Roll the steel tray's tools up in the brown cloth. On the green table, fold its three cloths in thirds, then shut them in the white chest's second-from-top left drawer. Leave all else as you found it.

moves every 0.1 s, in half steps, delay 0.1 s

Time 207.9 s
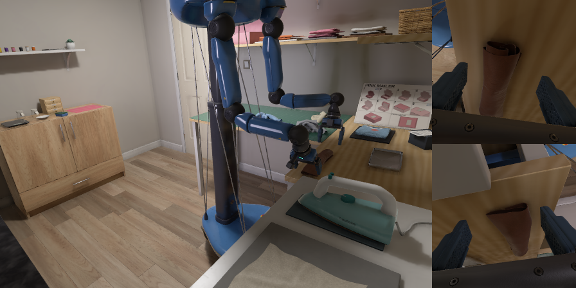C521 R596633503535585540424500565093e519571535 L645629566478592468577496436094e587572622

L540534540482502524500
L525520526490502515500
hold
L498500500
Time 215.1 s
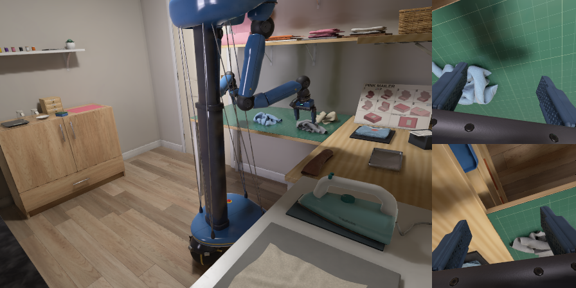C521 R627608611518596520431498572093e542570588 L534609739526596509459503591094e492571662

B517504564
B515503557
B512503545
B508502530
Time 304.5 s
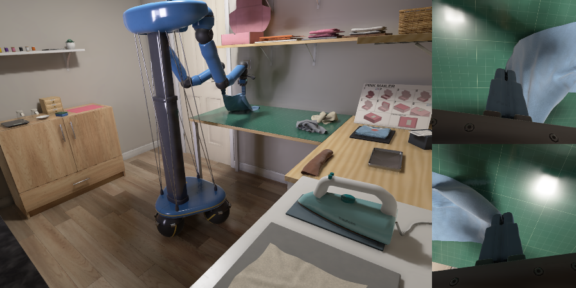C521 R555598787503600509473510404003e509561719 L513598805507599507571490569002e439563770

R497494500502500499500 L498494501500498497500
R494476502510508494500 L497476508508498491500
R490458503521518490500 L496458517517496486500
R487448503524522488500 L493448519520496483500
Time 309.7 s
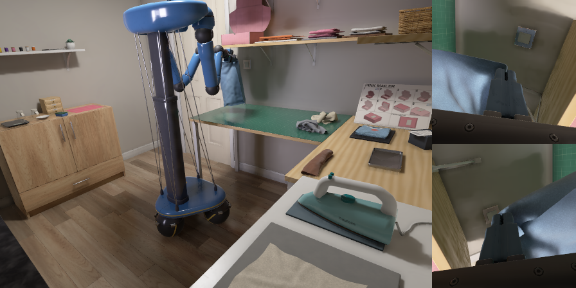C521 R542529796560538570476593471003e491569707 L505529828560538570525407529002e424569764

hold
hold
hold
hold
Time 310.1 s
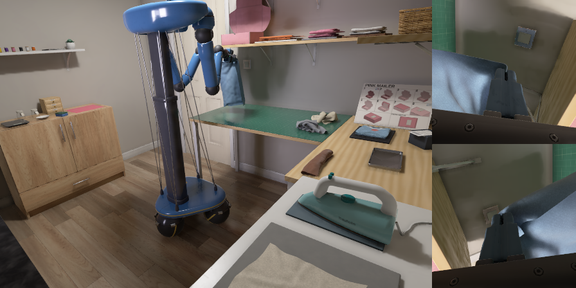C521 R542529796560538570476593471003e491569707 L505529828560538570525407529002e424569764

hold
hold
hold
hold
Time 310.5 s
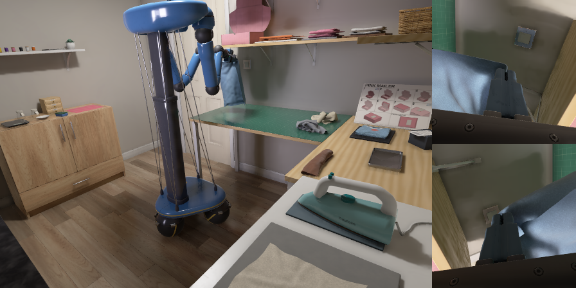C521 R542529796560538570476593471003e491569707 L505529828560538570525407529002e424569764

hold
hold
hold
hold
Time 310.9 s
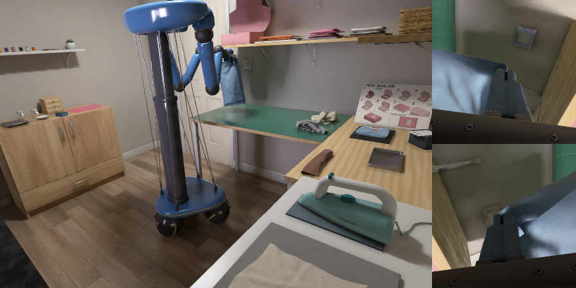C521 R542529796560538570476593471003e491569707 L505529828560538570525407529002e424569764

hold
hold
hold
hold
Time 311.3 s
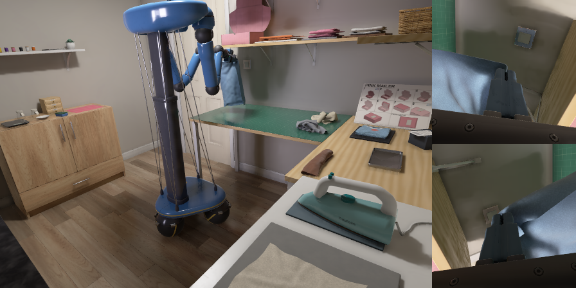C521 R542529796560538570476593471003e491569707 L505529828560538570525407529002e424569764

hold
hold
hold
hold
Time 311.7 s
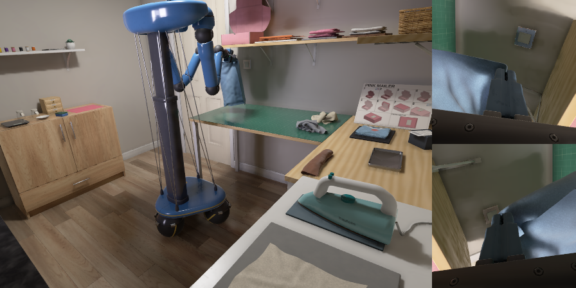C521 R542529796560538570476593471003e491569707 L505529828560538570525407529002e424569764

R469518464486500512500 L470518462486500512500
R449532441476500521500 L451532440477500520500
R497508497500500500500 L497508497500500500500
R561478574529500475500 L561478571529500475500
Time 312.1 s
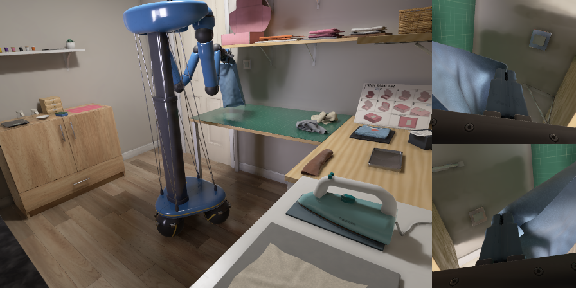C521 R536532790557548567469588464003e490569706 L499532821557547567531412536002e423569763

R543498550517500486500 L543498550517500486500
R469544461479500518500 L469546464479500518500
R444546435471500525500 L444546435471500525500
R504486507508500493500 L504486505506500495500
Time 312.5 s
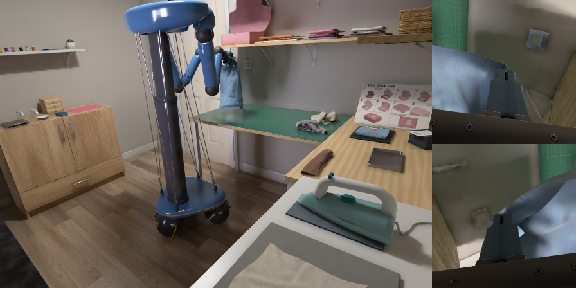C521 R538536792557548567469588464003e490570704 L502536824557547567531412536002e421570763

R556448565533500471500 L556448565532500473500
R516492515506500495500 L514490517506500495500
R448548439468500527500 L448548439470500526500
R462522456480500517500 L462522456482500516500
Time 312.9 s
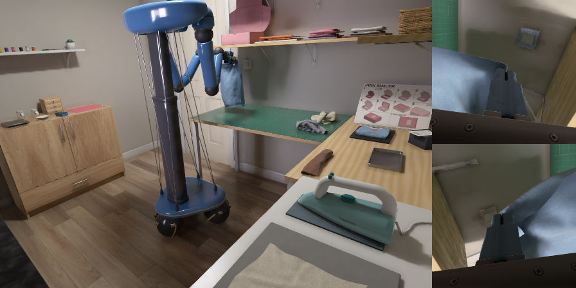C521 R540534794559543569472590468003e490570704 L503534826559543569528410532002e422570763

R526454530518500484500 L526456530518500484500
R547444555527500477500 L547444555527500477500
R527474532514500488500 L527474532
hold
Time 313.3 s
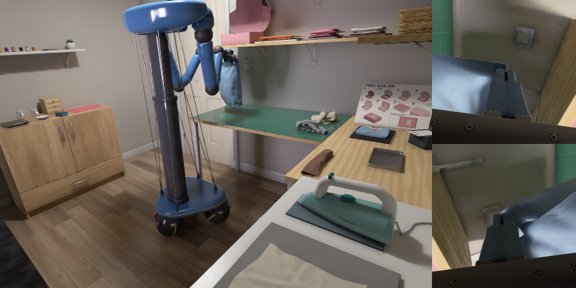C521 R543529798561535571478594473003e491569706 L506529829561535571522406526002e424569764

hold
R497498497
hold
hold
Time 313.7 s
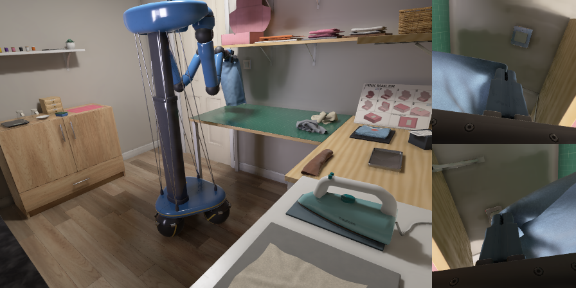C521 R543529798561534571478594474003e491569706 L506529829561534571522406526002e424569764

hold
hold
R503502503 L503502503
hold
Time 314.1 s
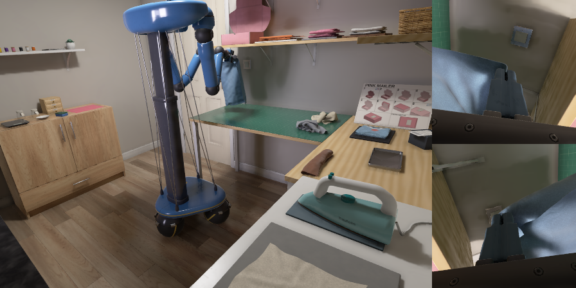C521 R543529798561534571478594474003e491569706 L507529829561535571522406526002e424569764

hold
hold
hold
hold
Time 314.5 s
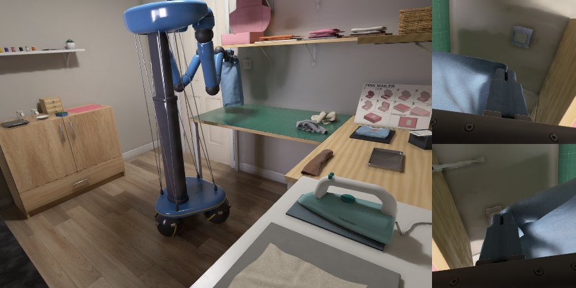C521 R543529798561534571478594474003e491569706 L507529830561534571522406526002e424569764

hold
R511510525505500496500 L511508525505500496500
R522518550508500493500 L521518548509500492500
R526522557509500492500 L522524560509500492500
